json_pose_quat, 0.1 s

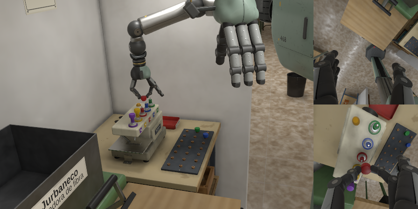R 551 -539 274, -3 0 -100, -100 1 3, 19, tips 0 -19 144, 23 81 144, 0 18 146, -23 86 142. L 443 301 622, 0 0 -100, 0 -100 0, 126, tips 0 76 145, 23 -74 147, 0 -74 147, -23 -74 147. Base. Camera 678 895 803, -12 -92 -37, -99 16 -7
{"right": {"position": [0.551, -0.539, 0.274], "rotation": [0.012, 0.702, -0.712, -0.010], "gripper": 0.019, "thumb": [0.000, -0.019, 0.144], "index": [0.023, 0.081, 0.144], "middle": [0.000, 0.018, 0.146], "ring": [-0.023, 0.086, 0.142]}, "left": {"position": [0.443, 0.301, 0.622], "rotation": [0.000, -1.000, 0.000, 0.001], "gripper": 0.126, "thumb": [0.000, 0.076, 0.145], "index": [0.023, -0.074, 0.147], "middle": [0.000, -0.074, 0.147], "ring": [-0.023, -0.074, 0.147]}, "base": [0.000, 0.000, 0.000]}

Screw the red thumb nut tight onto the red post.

{"right": {"position": [0.561, -0.539, 0.276], "rotation": [0.008, 0.713, -0.701, -0.006], "gripper": 0.005, "thumb": [0.000, -0.004, 0.138], "index": [0.023, 0.080, 0.145], "middle": [0.000, -0.004, 0.137]}, "left": {"position": [0.443, 0.301, 0.624], "rotation": [0.000, -1.000, 0.000, 0.000]}}
